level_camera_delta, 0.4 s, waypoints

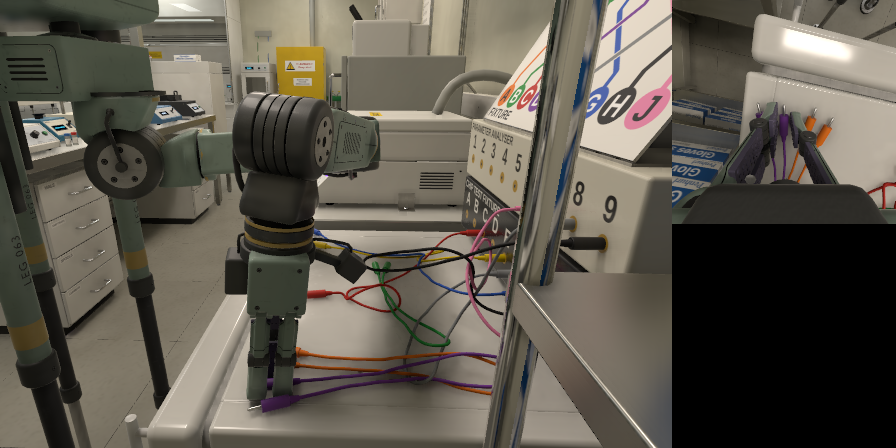R -69 289 349, -10 99 -2, -16 0 99, 16. Base. Camera 309, 0 33 94, 100 0 0

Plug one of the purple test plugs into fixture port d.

R524501504500500500500 B500500500
